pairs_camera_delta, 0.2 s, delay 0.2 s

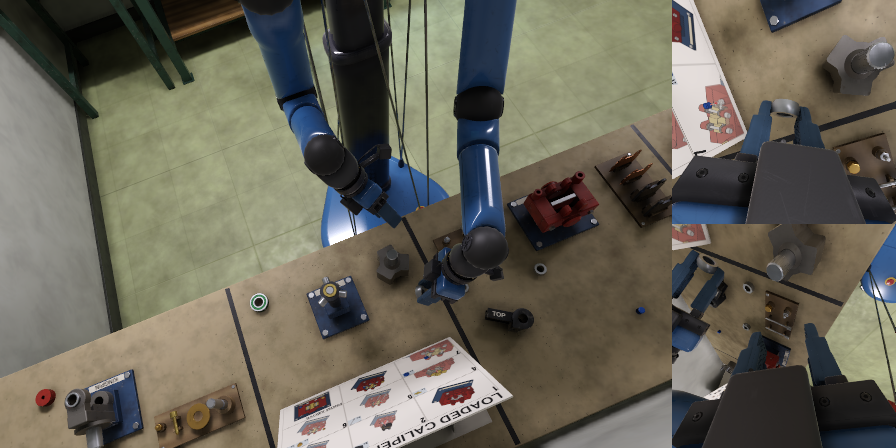R 110 -19 967, 59 49 64, -50 -41 77, 45. L 195 148 964, -30 47 83, 17 -83 53, 29. Base. Camera 1071, -11 -40 -91

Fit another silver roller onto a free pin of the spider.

R: position x=+0 y=+0 z=+0 rotation rx=-0.1 ry=+0.0 rz=-0.1 | L: position x=-96 y=+10 z=-12 rotation rx=-0.5 ry=-13.3 rz=+9.8 grip=-28 | base forward=+0 left=+0 turn_left=+0.0
